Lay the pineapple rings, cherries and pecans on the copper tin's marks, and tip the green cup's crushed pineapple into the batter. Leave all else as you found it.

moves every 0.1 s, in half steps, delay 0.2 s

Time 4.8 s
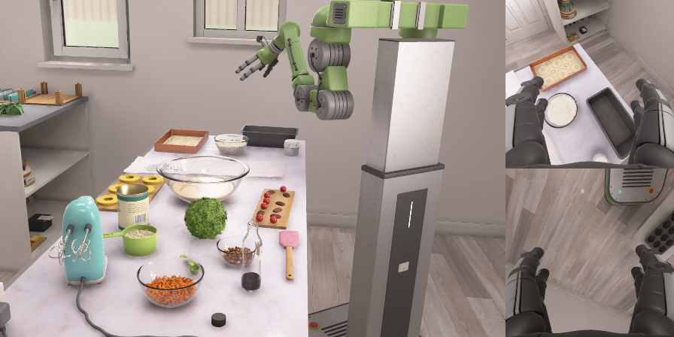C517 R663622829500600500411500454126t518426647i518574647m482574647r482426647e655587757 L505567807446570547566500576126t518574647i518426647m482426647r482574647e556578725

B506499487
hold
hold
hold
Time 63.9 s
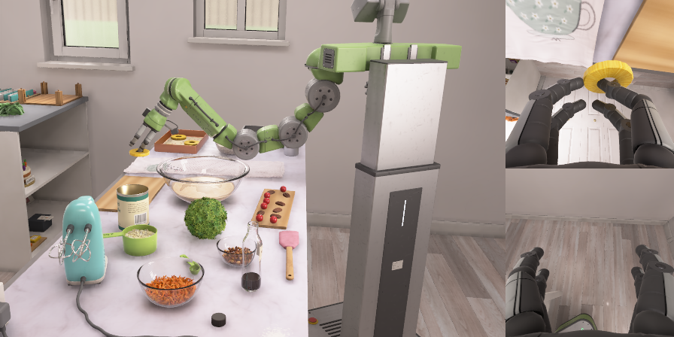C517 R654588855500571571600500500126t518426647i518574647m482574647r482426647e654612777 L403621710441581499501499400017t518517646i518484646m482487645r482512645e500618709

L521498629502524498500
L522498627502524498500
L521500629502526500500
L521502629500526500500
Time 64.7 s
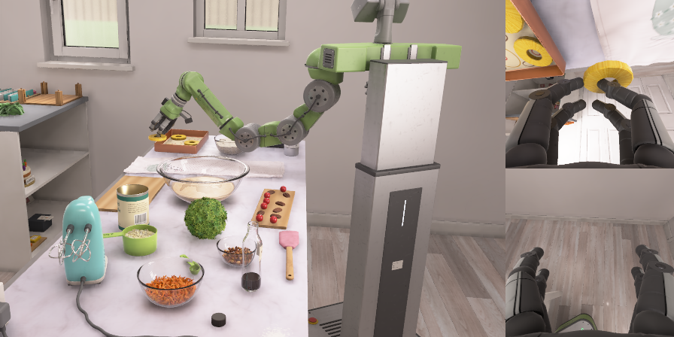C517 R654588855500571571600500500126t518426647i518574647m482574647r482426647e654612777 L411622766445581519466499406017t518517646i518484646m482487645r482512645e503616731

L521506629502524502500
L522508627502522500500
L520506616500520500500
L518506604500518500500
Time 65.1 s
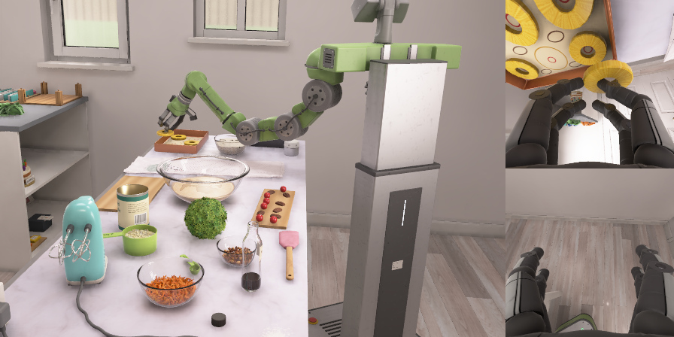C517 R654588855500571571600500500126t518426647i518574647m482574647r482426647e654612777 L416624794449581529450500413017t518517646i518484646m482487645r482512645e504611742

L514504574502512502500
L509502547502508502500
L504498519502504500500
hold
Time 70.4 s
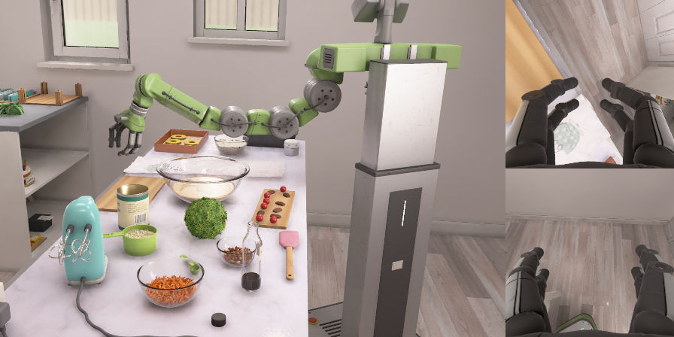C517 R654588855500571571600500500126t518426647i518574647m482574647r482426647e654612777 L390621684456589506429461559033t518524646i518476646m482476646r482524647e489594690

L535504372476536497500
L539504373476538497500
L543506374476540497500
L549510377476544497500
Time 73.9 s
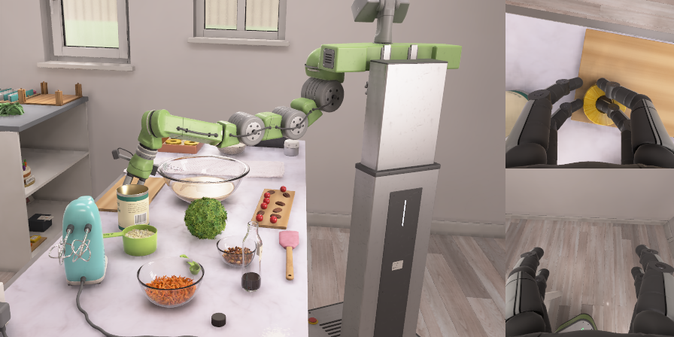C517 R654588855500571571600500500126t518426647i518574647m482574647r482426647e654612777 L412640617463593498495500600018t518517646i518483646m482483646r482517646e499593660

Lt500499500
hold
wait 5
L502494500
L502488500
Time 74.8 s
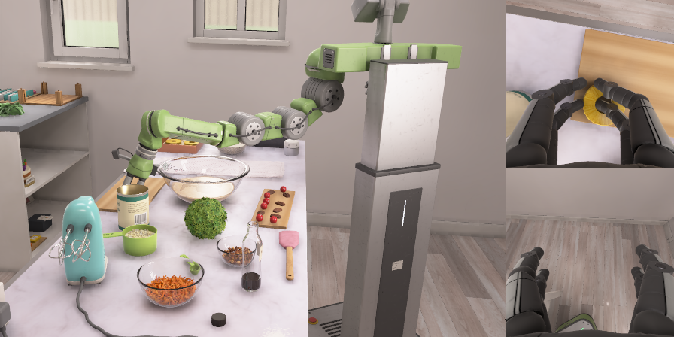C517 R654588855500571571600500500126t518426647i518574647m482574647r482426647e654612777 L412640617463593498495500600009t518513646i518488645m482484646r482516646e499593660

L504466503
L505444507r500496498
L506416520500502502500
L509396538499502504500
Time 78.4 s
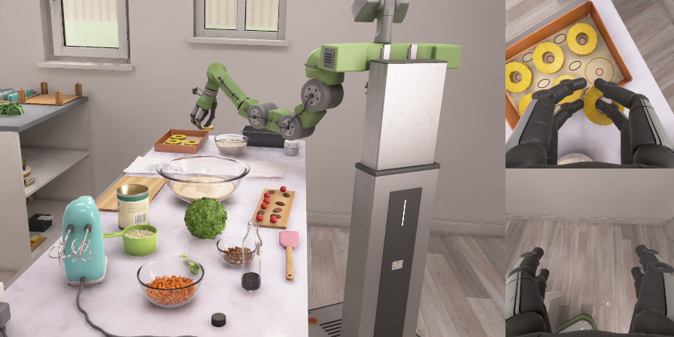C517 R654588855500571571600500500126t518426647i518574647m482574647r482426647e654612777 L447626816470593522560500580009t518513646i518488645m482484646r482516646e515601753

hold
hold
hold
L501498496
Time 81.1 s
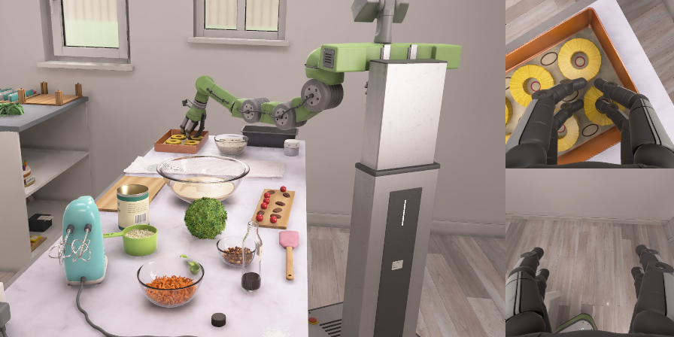C517 R654588855500571571600500500126t518426647i518574647m482574647r482426647e654612777 L435641825470593523560500580009t518513646i518488645m482484646r482516646e508597758

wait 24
Li500499500m500504499
L502500498t500504501i500496501m500500499r500500499
Lt500508501i500491501m500495500r500505500
Lt500510501i500490502m500493501r500507501
Li500492501m500493501r500506501
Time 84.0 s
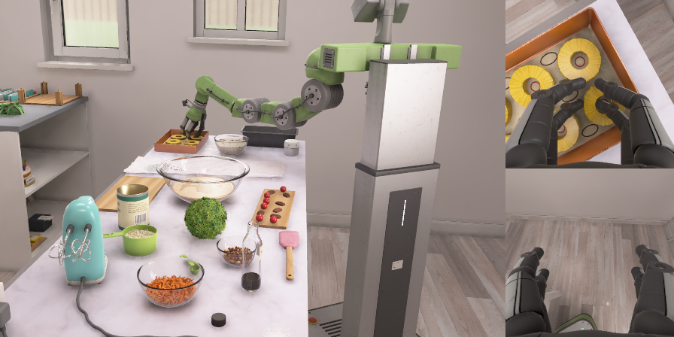C517 R654588855500571571600500500126t518426647i518574647m482574647r482426647e654612777 L435641825470593523560500580016t518517646i518485646m482483646r482518646e508597758

L503496496
L503490496m500498500
L502480498
L502460498
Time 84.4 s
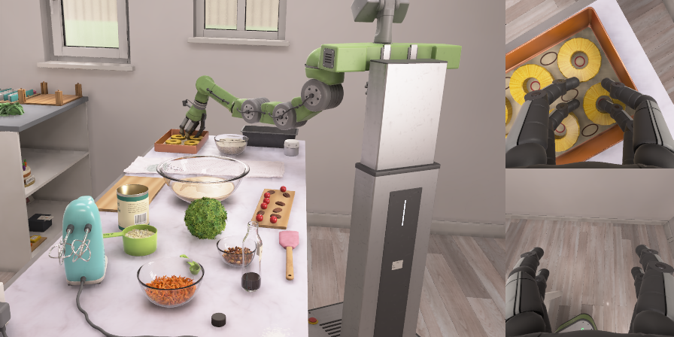C517 R654588855500571571600500500126t518426647i518574647m482574647r482426647e654612777 L435641825470593523560500580031t518524647i518477647m482476647r482523647e508597758

L502446498
L502446498
L502460498
L502476498
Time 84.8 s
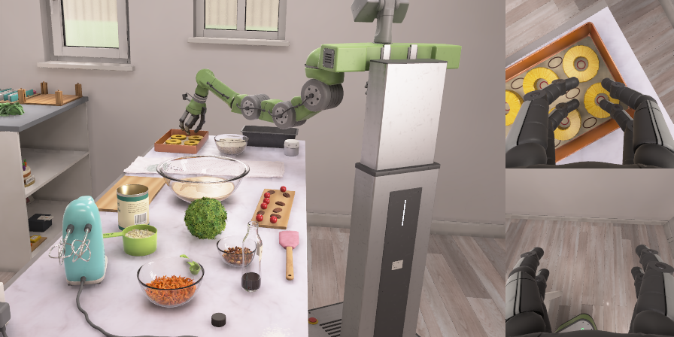C517 R654588855500571571600500500126t518426647i518574647m482574647r482426647e654612777 L435632825470593523560500580031t518524647i518477647m482477647r482523647e508592758

hold
hold
hold
hold
hold
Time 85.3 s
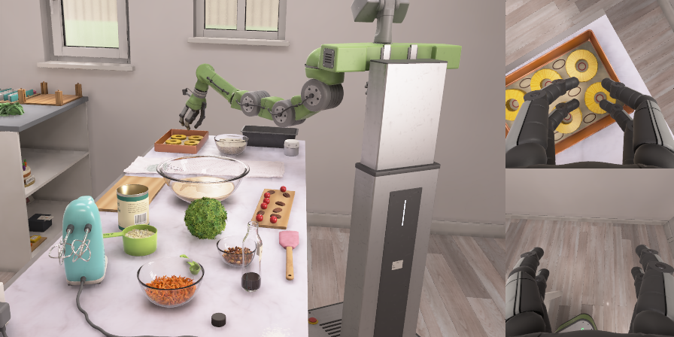C517 R654588855500571571600500500126t518426647i518574647m482574647r482426647e654612777 L435629825470593523560500580031t518524647i518477647m482477647r482523647e507590759

L505498497
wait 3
R502494498 L502494498
R502482498 L502480498e502468500
R502466498 L502462498e502450500
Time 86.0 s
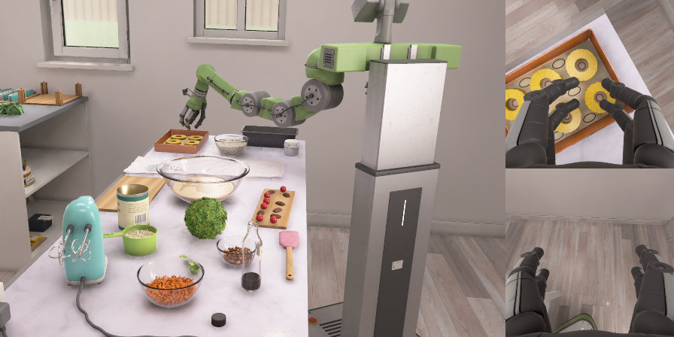C517 R654588855500571571600500500126t518426647i518574647m482574647r482426647e654612777 L435629825470593523560500580031t518524647i518477647m482477647r482523647e508591759

R503452496e498452498 L503448496e500442500
R503444496e498446500 L503444496e500444502
R503442496e498444502 L501442496e497442504
R500450498e499452504 L500448498e499448504
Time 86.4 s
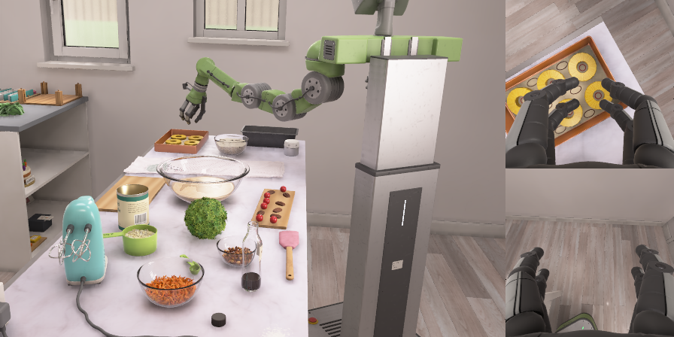C517 R654578855500571571600500500126t518426647i518574647m482574647r482426647e654602776 L435619825470593523560500580031t518524647i518477647m482477647r482523647e508580758

R500462498e498464502 L502462498e500458502
R502478500e500480502 L502478498
R502492498
hold
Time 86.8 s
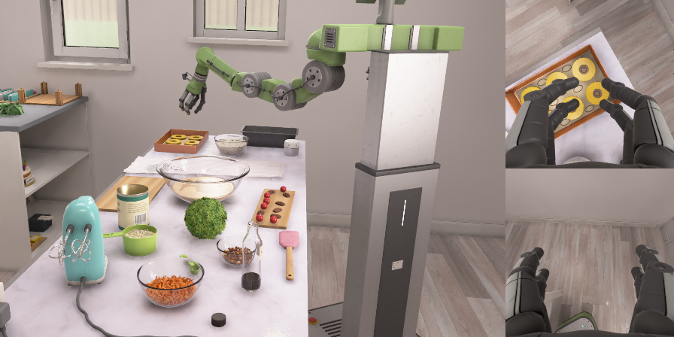C517 R654570855500571571600500500126t518426647i518574647m482574647r482426647e654594776 L435611825470593523560500580031t518524647i518477647m482477647r482523647e508571758

hold
R502498498
hold
R499500496501502504500t500506500i500494500m500494500r500506500 L510492492
R493502493500508510500t500512500i500489500m500489500r500511500 L518484481502502502500
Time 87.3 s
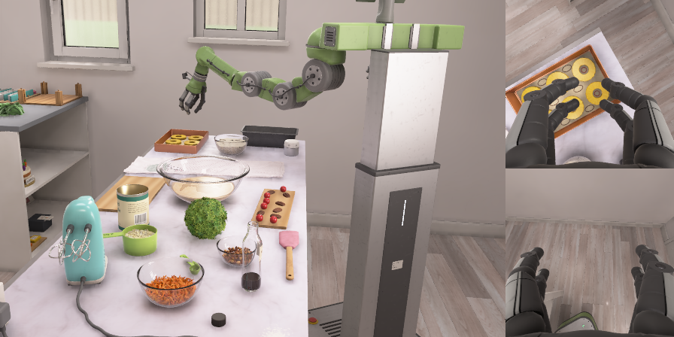C517 R654570855500571571600500500126t518426647i518574647m482574647r482426647e654594776 L435611825470593523560500580031t518524647i518477647m482477647r482523647e508571758

R482508488500516520500t500511500i500489500m500489500r500511500 L534472464505502507500
R473512482500522531500t500509499i500489499m500489499r500511499 L552460443508502510500
R463516478500530541500t500506500i500489500m500489500r500511500 L570450426510502512500
R456520475499534547500t500505500i500489500m500489500r500511500 L580444416511504514500
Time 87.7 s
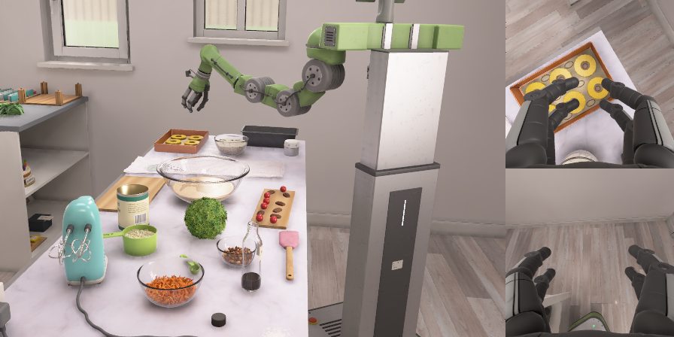C517 R650572854498570571598514489106t518439647i518561647m482561647r482439647e653597775 L441606818466590526561500579031t518524647i518477647m482477647r482523647e514580752

R452522474498536551500t500506500i500488500m500488500r500512500e485526483 L585444411511504514500
R452524474496536552500t500507500i500489500m500489500r500511500 L586450407511502514500
R452524474492536551500t500508500i500489500m500489500r500511500e489518473 L586458405511502514500
R452524476490536551500t500508500i500488500m500488500r500512500 L588464405511502514500
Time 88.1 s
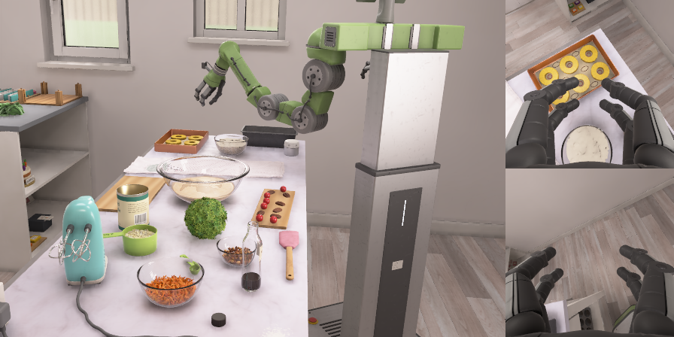C517 R640576849492569572582546465084t518447647i518547647m482547647r482453647e650603772 L458595800457583536563499578031t518524647i518477647m482476647r482523647e528593738

R452526476488536551500t500508500i500488500m500488500r500512500e491512472 L585470409509502514500
R450528474486536550500t500509500i500488500m500488500r500512500 L580478414509502514500
R450530474484538548500t500509500i500488500m500488500r500512500e494510470 L563484431508500510500
R452530476480538547500t500511500i500495500m500495500r500505500e495508475 L542490453505500507500
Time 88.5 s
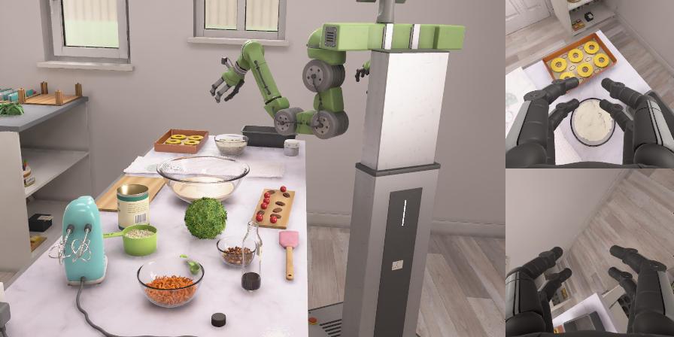C517 R629582844485570569548566443060t518457647i518533647m482533647r482467647e648607767 L475588781448573544564500576031t518524647i518477647m482476647r482523647e543602723

R450532476479538547500t500512500i500495500m500495500r500505500e496504477 L523496476
R449534478477538544500t500512500e496504481 L508500489
R449534478473540542500t500504499i500490498m500490498r500510498
R450538476471540541500t500514495i500475491m500475491r500525491e494504491
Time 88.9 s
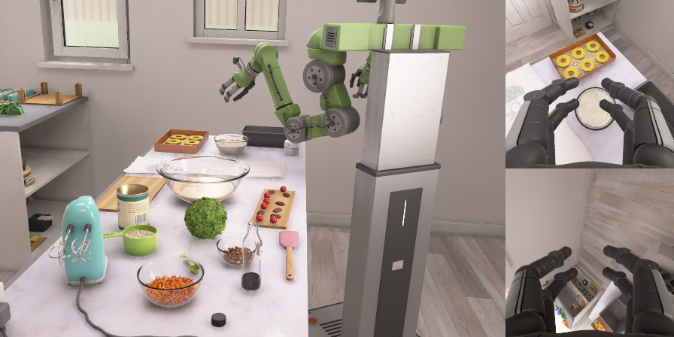C517 R618589839480574564507566426039t518471647i518526647m482526647r482474647e647608761 L481586775446570546565500576031t518524647i518477647m482476647r482523647e548605718

R450538474470542537500t500504499i500496499m500496499r500504499e493504493
R450538474469544535500t500500501i500508502m500508502r500492502e493500495
R450538474467546532500e491496496 Le495508505
R450542476468546528500e490498500 L502500498
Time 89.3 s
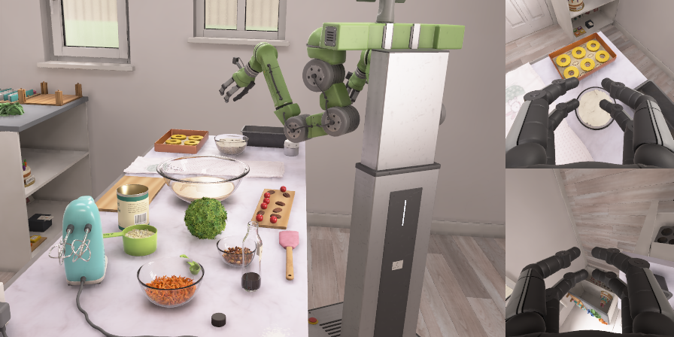C517 R607597834477581554466546418022t518478645i518516645m482516645r482484645e645609760 L480586775446571545564500576031t518524647i518477647m482476647r482523647e549605717

R450544476469546524500e487496504
R450542476467548522500e485494505 Le500500500
R454540477468548518500
R457536479473544515500
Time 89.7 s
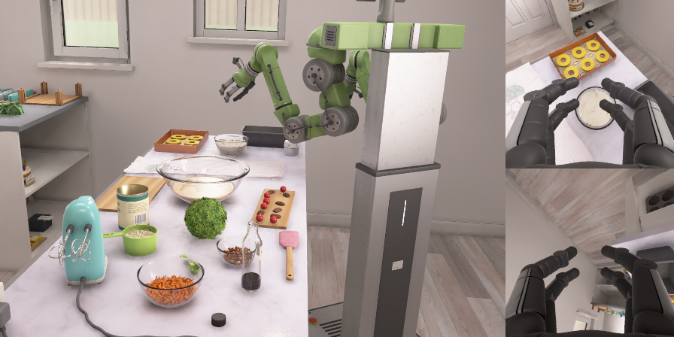C517 R596607829478588542433518428034t518475646i518525646m482525646r482475647e642608760 L480587775446571545564500576031t518524647i518477647m482476647r482523647e548605718

R467528483479536512500
R478520487486524507500
R489510494491512504500
hold
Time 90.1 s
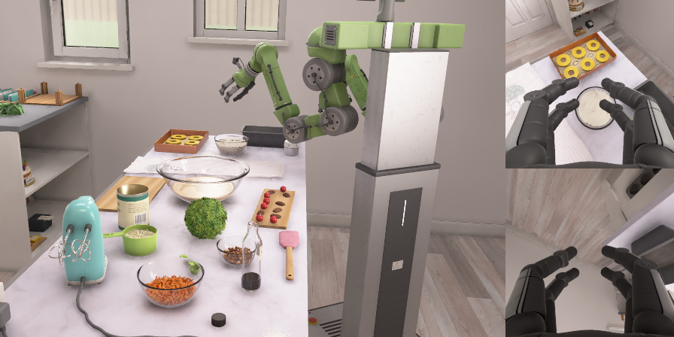C517 R588614825481592533415502447034t518475646i518525647m482525647r482475647e639608762 L480587775446571545564500576031t518524647i518477647m482476647r482523647e548606718

hold
hold
B500500501
B500499505
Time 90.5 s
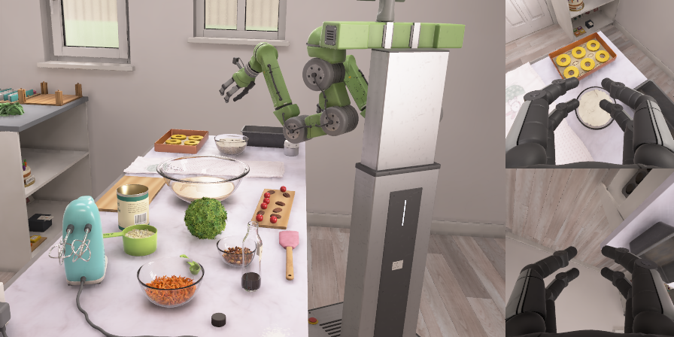C517 R588614825480593532414500448034t518475646i518525647m482525647r482475647e638608763 L480587775446571545564500576031t518524647i518477647m482476647r482523647e548605718

B500499511
B500498517
B500497522
B500496528
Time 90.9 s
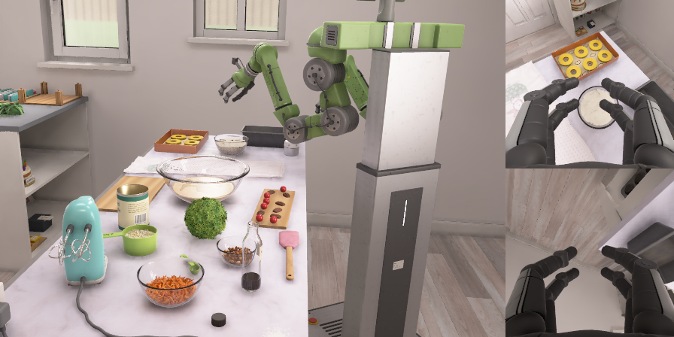C517 R585614824480593532416500446034t518475646i518525647m482525647r482475647e637608763 L479587771445571544562500578031t518524647i518477647m482476647r482523647e548605716

B500496533
B500495538
B500494543
B500494548
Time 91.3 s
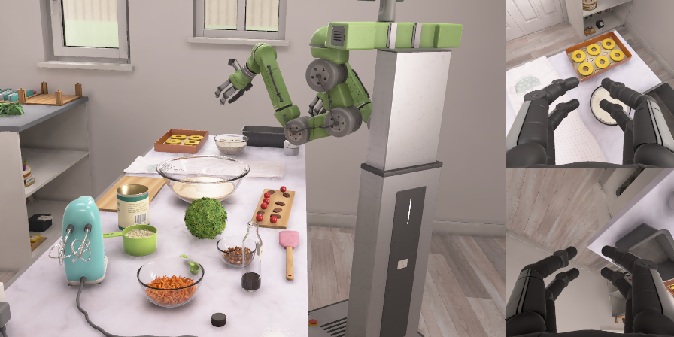C517 R576614821477593530421500438034t518475646i518525647m482525647r482475647e633608766 L475587758441571538555500584031t518524647i518477647m482476647r482523647e549605711

B500494553
B500493557
B500492561
B500492565
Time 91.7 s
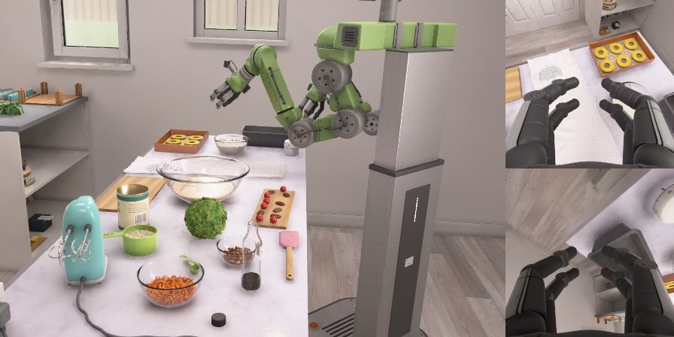C517 R561614815472593526432500427034t518475646i518525647m482525647r482475647e627608769 L471587737436571529541500591031t518524647i518477647m482476647r482523647e552605701

B501491569
B501491572
B500490575
B500490578
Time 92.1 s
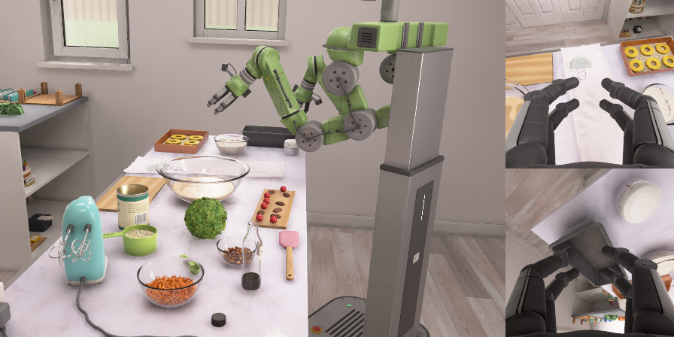C517 R544614803468593520448500415034t518475646i518525647m482525647r482475647e617608771 L471587709431571516522500597031t518524647i518477647m482476647r482523647e557605690

B500490581
R504498499 B501490583
B501489585
B501488586
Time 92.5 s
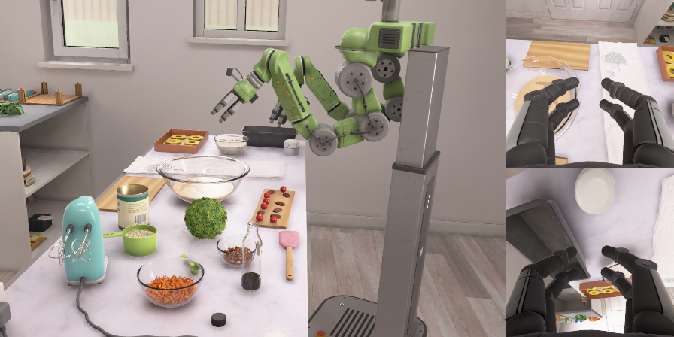C517 R527614785464593512469500405034t518475646i518525647m482525647r482475647e606608771 L479587677429571499499500600031t518524647i518477647m482476647r482523647e566605678

B500489588
B500489589
B501489589
B501488589
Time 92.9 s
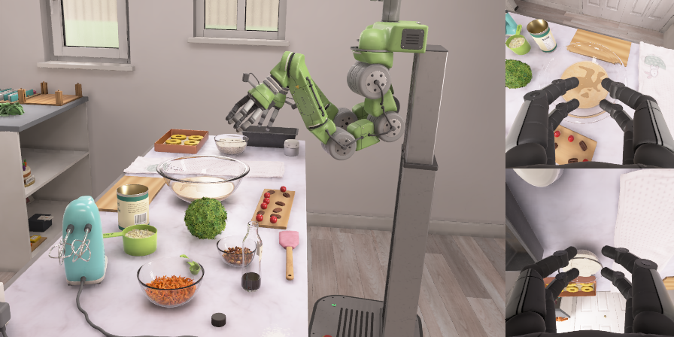C517 R514614762463593502494500400034t518475646i518525647m482525647r482475647e594608769 L495587645432571481473500596031t518524647i518477647m482476647r482523647e579605669

B501489589
B500489587
B500489586
B500489586
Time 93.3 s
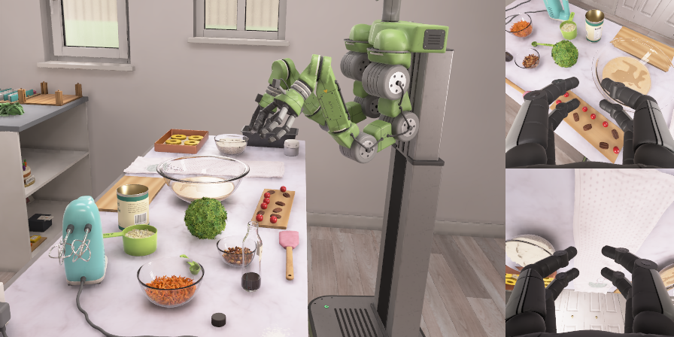C517 R507614736463593492520500402034t518475646i518525647m482525647r482475647e583608763 L519587618439571464449500586031t518524647i518477647m482476647r482523647e595605663

B501489584
B501490583
B501490580
B500490577
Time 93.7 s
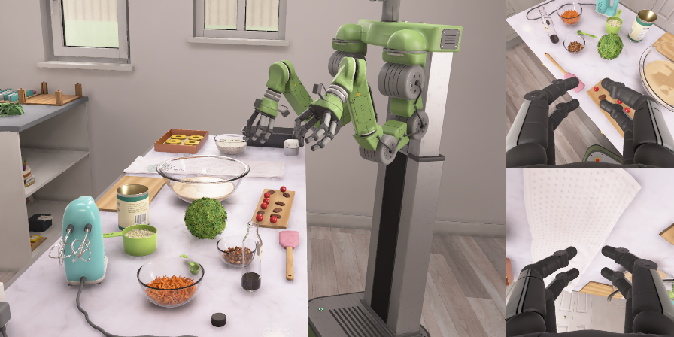C517 R508614710466593483544500410034t518475646i518525647m482525647r482475647e574608755 L548587599450571450430500571031t518524647i518477647m482476647r482523647e610605661

B500490574
B500491571
B501492568
B500492563
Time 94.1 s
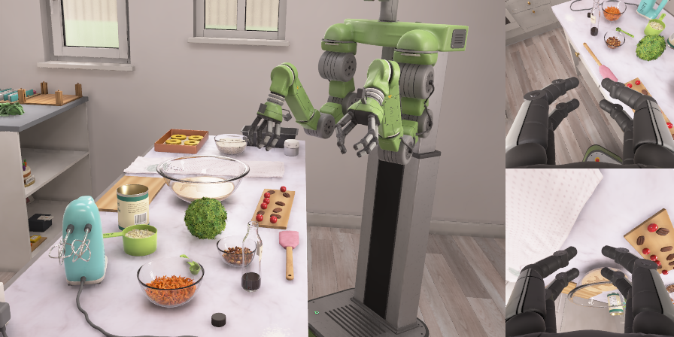C517 R513614688471593476563500422034t518475646i518525647m482525647r482475647e568608747 L577587588462571441416500554031t518524647i518477647m482476647r482523647e624605662

B500492559
B500493555
B501494551
B500494546
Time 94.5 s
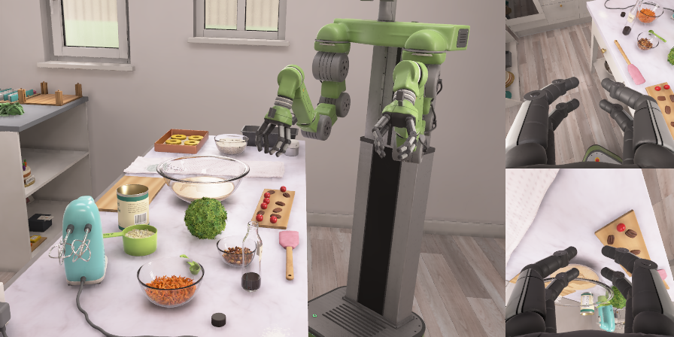C517 R521614671475593472575500434034t518475646i518525647m482525647r482475647e565608739 L601587584473571435408500538031t518524647i518477647m482476647r482523647e634605666

B500495541
B500496536
B500496530
B500496525
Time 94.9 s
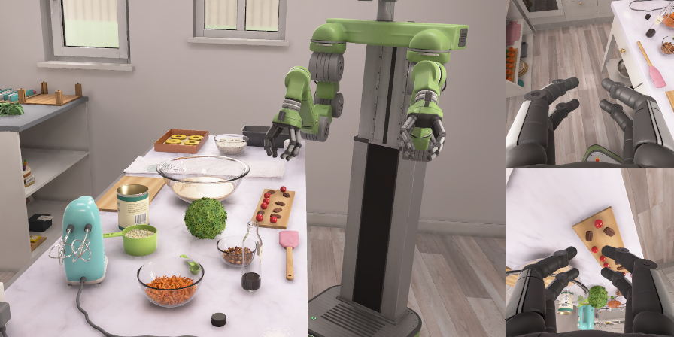C517 R528614661479593469583500444034t518475646i518525647m482525647r482475647e563608733 L619587584482571432404500526031t518524647i518477647m482476647r482523647e642605669

B500497520
B500498515
B500499508
hold
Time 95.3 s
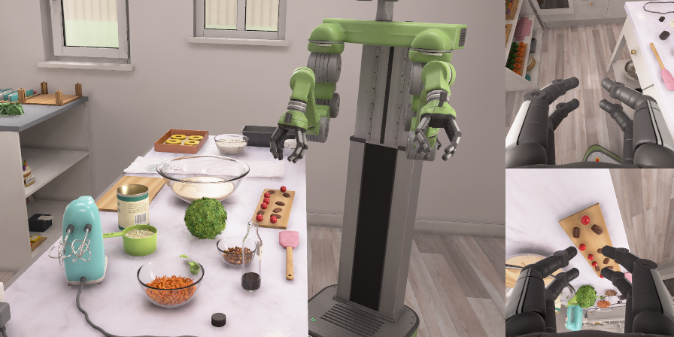C517 R532614656481593468586500449034t518475646i518525647m482525647r482475647e562608730 L627587585486571431402500520031t518524647i518477647m482476647r482523647e645605671

hold
R500500502
R497512504
R495526505e502514511
R491548506500502500500e504522523
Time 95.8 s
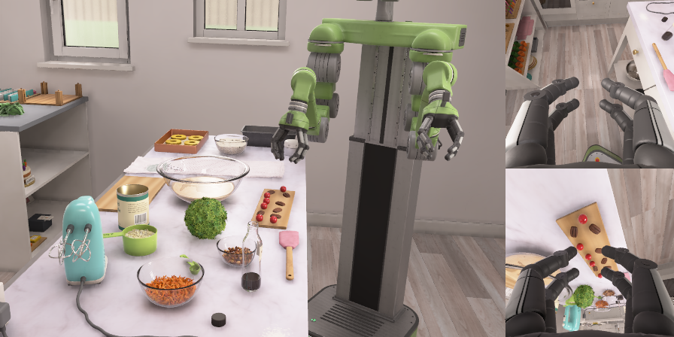C517 R532614655481593467586500450034t518475646i518525647m482525647r482475647e562609730 L628587585486571431402500520031t518524647i518477647m482476647r482523647e645605671

R488566508
R488574508
R491572506
R495560505
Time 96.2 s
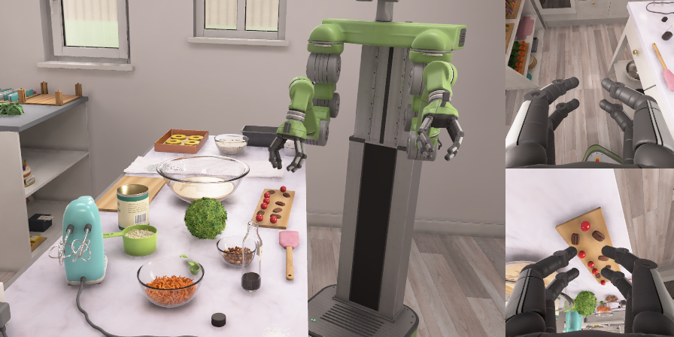C517 R530626656481593468586500449034t518475646i518525647m482525647r482475647e563616734 L628587585486571431402500520031t518524647i518477647m482476647r482523647e645606671

R497544504500502500500
R500526502
R502514502
R502506502
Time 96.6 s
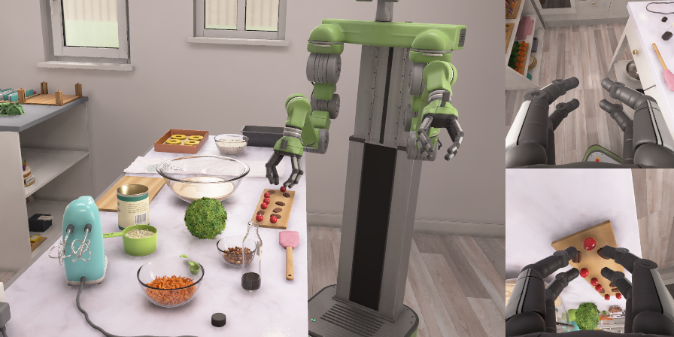C517 R529638657481593468586500448034t518475646i518525647m482525647r482475647e564621737 L628587585486571431402500520031t518524647i518477647m482476647r482523647e645606671

hold
hold
hold
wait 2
R500498500
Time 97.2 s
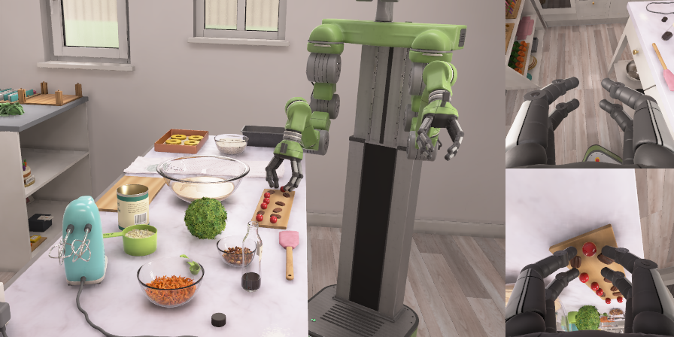C517 R529639657481593468586500448034t518475646i518525647m482525647r482475647e565622737 L628587585486571431402500520031t518524647i518477647m482476647r482523647e645606671

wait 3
R502500502t500505500i500495500m500495500r500505500
Rt500511500i500489500m500489500r500511500
Rt500511500i500488500m500488500r500512500
R500500502t500503500i500495499m500495499r500505499
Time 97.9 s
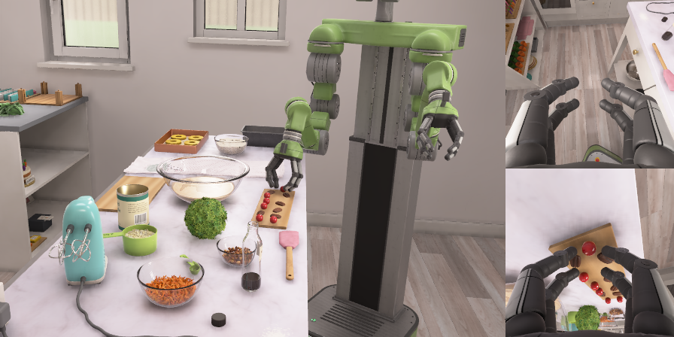C517 R529639656481593468586500448029t518477646i518523647m482523647r482477647e564622737 L628587585486571431402500520031t518524647i518477647m482476647r482523647e645606671

Rt500502499i500495498m500496498r500504498
Rt500505498i500493497m500495498r500505498
Ri500494499
hold
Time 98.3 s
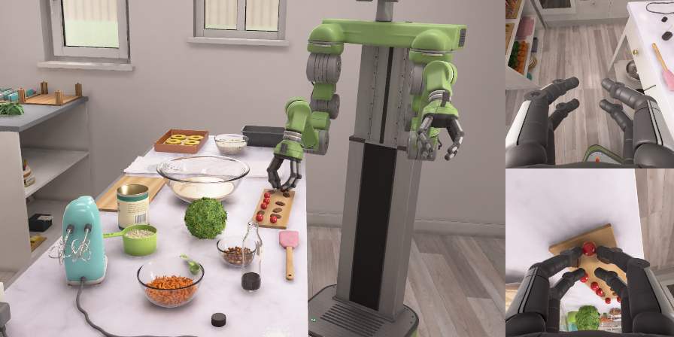C517 R529639656481593468586500448017t518483646i518516646m482514645r482486645e564622737 L628587585486571431402500520031t518524647i518477647m482476647r482523647e645606671

Rt500504499
Ri500494498
hold
hold
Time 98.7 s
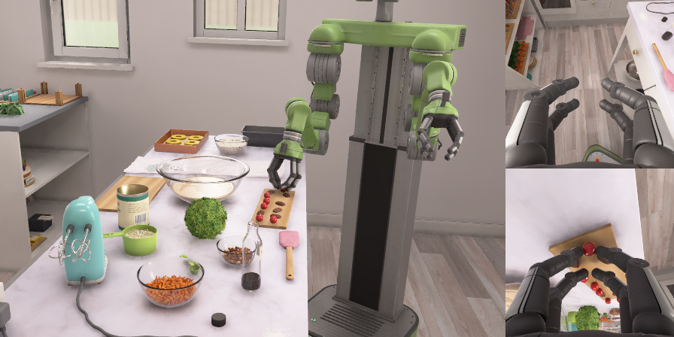C517 R529639656481593468586500448015t518484646i518516647m482510644r482490644e564622737 L628587585486571431402500520031t518524647i518477647m482476647r482523647e645606671

R502496502
R500490502
R499476504
R495460505498502502500
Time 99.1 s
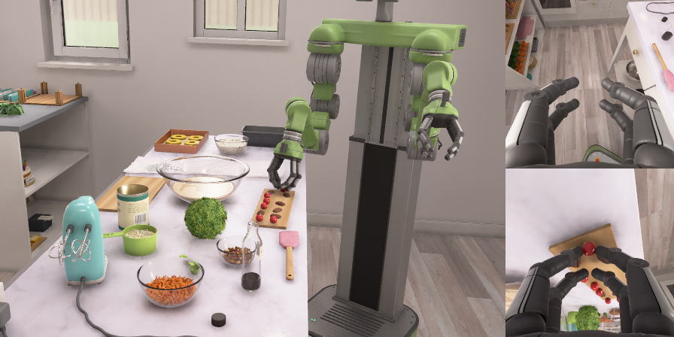C517 R529638656481593468586500448015t518484647i518516647m482510644r482490644e564622737 L628587585486571431402500520031t518524647i518477647m482476647r482523647e645606671

R481440513498506502500
R463428523495512503500
R439424539493522505500
R419428551491530504500
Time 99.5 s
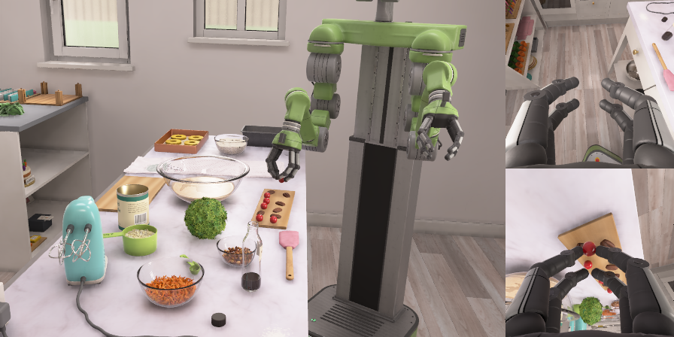C517 R525627659478592467583500445015t518484647i518516647m482510644r482490644e563617735 L628587585486571431402500520031t518524647i518477647m482476647r482523647e645606671

R404438561491534506500
R399450566493536507500
R398466574493536507500
R397482579493538507500
